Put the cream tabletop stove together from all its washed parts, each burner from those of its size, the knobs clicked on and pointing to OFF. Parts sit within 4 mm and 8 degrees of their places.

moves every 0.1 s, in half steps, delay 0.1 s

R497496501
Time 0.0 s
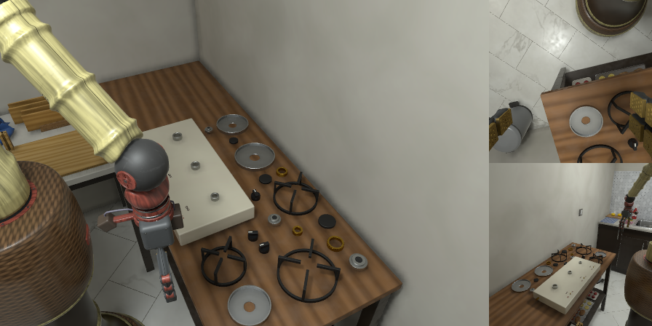C541 R464673362500600500473500596132e391536396

B502499500
B508496500
R499498502 B516492500
B523488500
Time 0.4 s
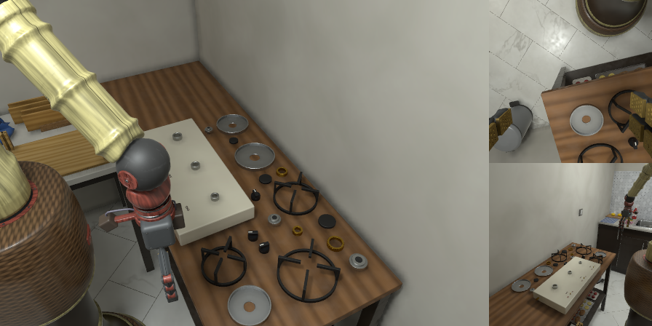C541 R465673362500600500473500596132e392536396

B529485500
B534483500
B536482500
B537482500
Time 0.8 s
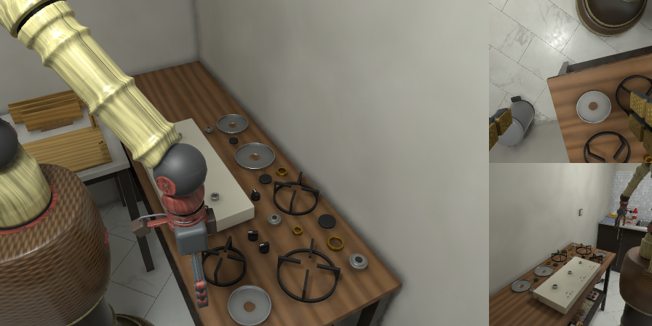C541 R481674359500600500473500596132e406537393

B536482500
B533483499
B527486499
B521490500
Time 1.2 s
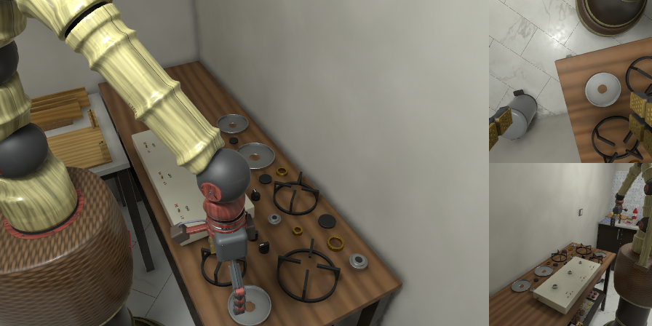C541 R497673355500600500473500596132e422536390

B514493500
B507497500
hold
hold
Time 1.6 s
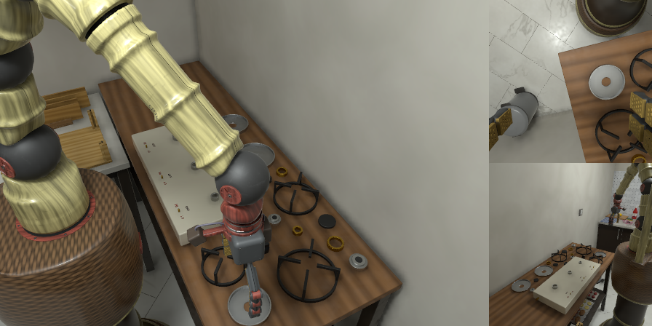C541 R503673355500600500473500596132e429536389

hold
hold
hold
hold
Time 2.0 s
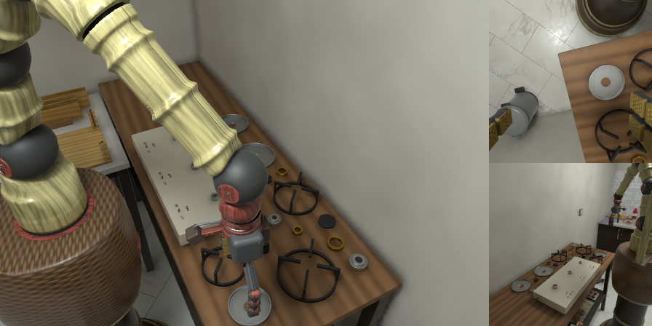C541 R502673355500600500473500596132e429536389

hold
hold
R499512511500500500460
R506534519500500500460
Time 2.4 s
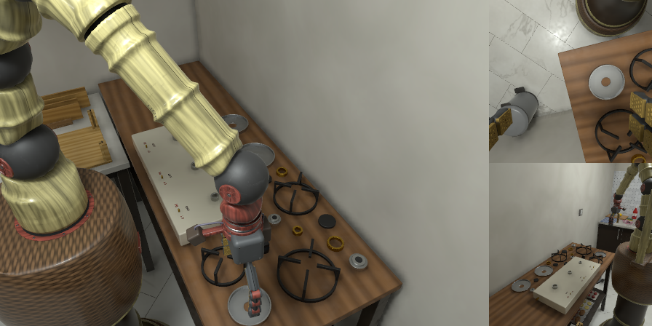C541 R503673355500600500473500596132e429536389

R512558532500498500460
R517574541
R517586545
R514588546499498497460
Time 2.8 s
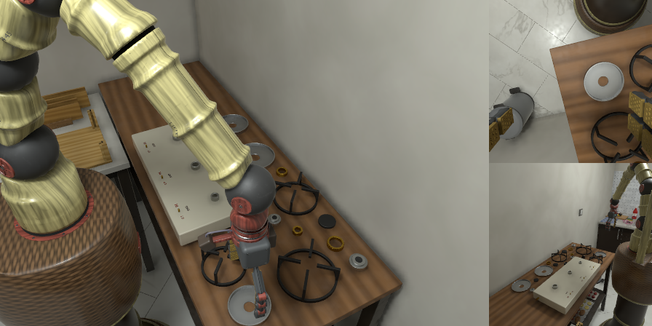C541 R506688362499600500472500596127e437541388

R510590540499498497460
R507594533501498498460
R506598526501500498460
R507598520501500498460
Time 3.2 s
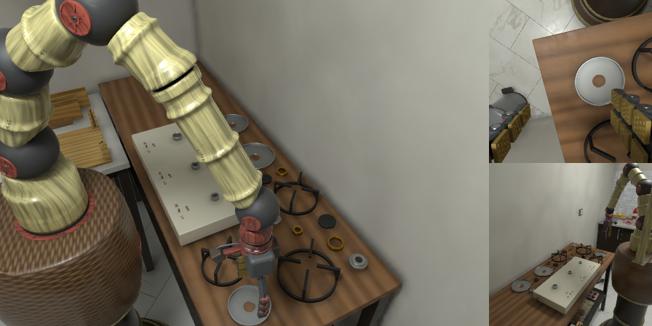C541 R509709370499600500471500596093e450552388

R503598515501498498460
R502596513499498497460
R500586509499500497460
R498572504499500497462
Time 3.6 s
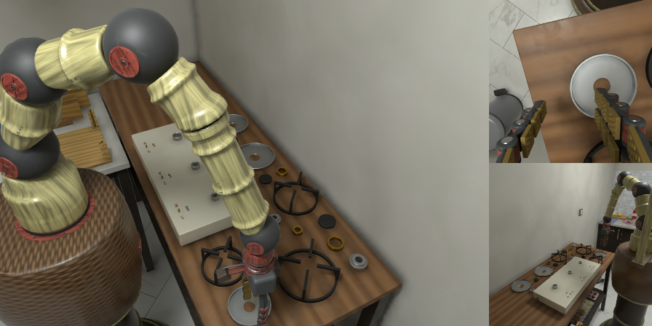C541 R510731373499600500470500596056e463566386

R497550501
R497530501501500498500
R499510502
hold
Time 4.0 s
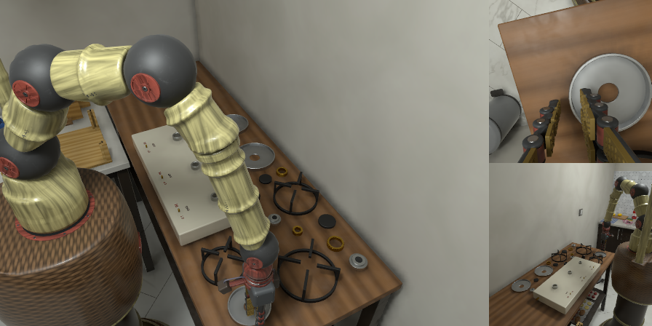C541 R511741373500600500470500596023e469576385

hold
hold
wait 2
R496496500
R495494502
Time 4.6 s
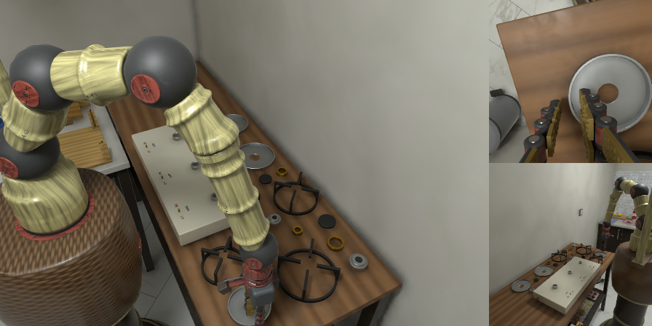C541 R510741373500600500470500596023e469576385

hold
hold
hold
R497508501
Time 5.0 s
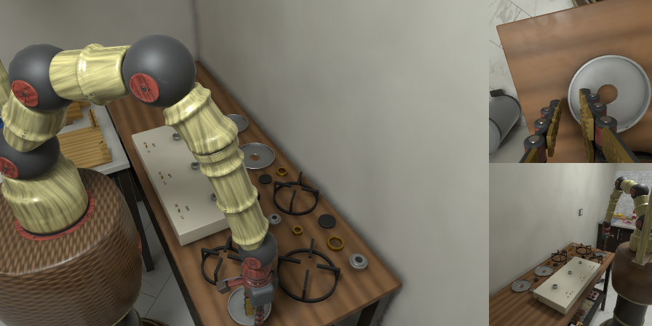C541 R510741373500600500470500596023e469576385

R496522500
R496528500
R497524501
R497520501498502499500
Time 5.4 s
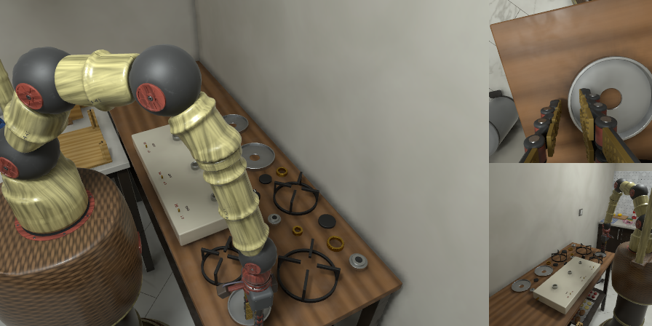C541 R510746373500600500470500596023e471579384

R499514502
R499506502
hold
hold
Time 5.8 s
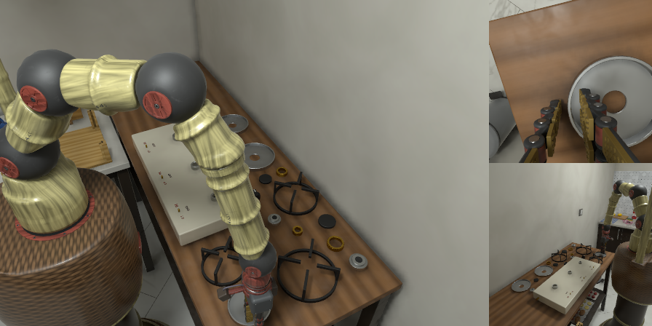C541 R510749373500600499471500596023e473582384

hold
R497496501501500498477
hold
R496496503500500500500
hold
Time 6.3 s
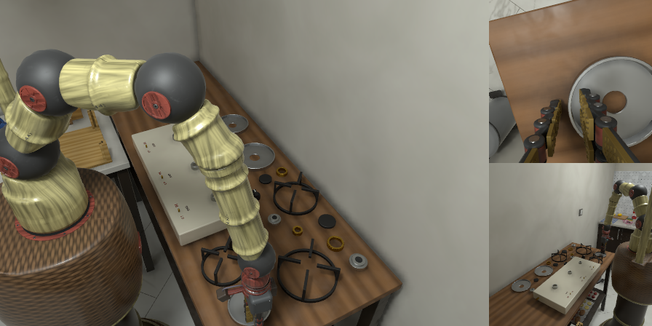C541 R510749373501600500471500596023e472582384

hold
hold
hold
hold
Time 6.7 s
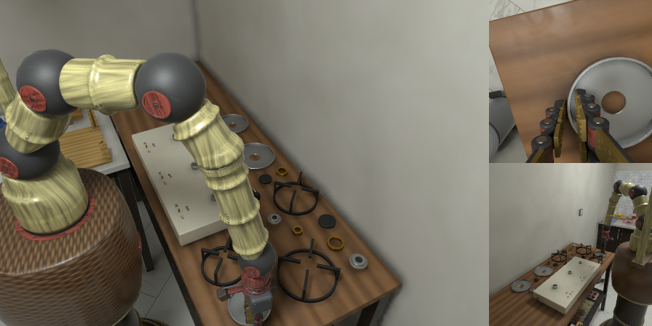C541 R510749373500600500471500596008e473582384

hold
hold
hold
hold
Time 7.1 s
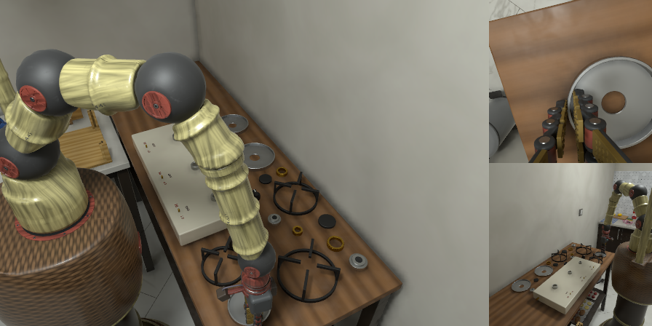C541 R510749373500600500471500596007e473582384

R497486501
R497468501
R496444507
R491420520
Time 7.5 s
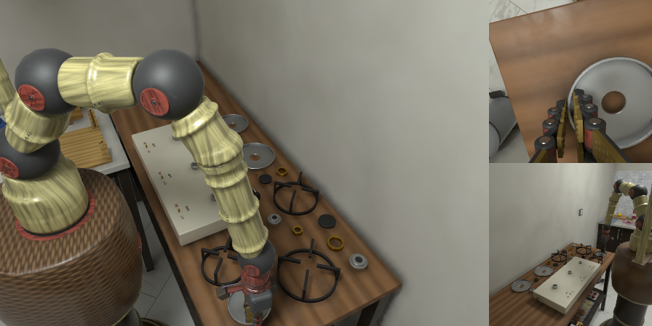C541 R510747373500600500471500596007e471580384

R484414542
R478422563
R471440580
R467456591
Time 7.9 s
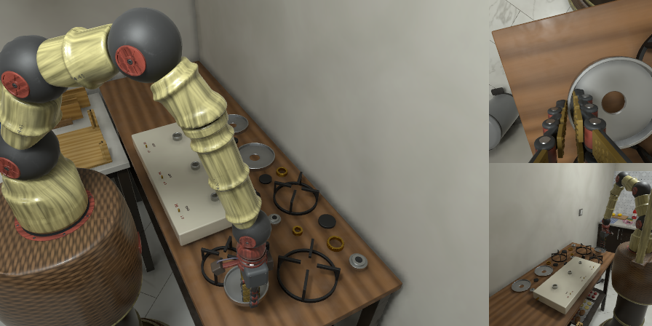C541 R507730381501600499471501596007e463566392

R467470596
R466480597
R465486599
R464490601
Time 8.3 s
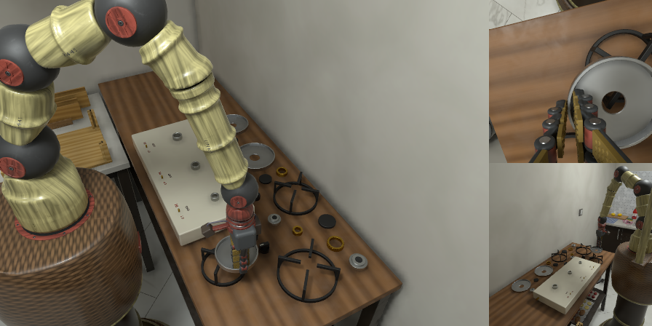C541 R500723401501600499471501596007e457558405

R462494600
R462496600
R465496599
R465498599
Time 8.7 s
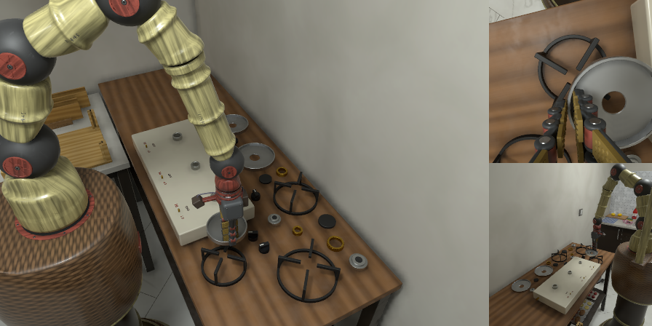C541 R493722423501600499471501596007e453556418

R465500599
R465500599
R467502591
R472504578
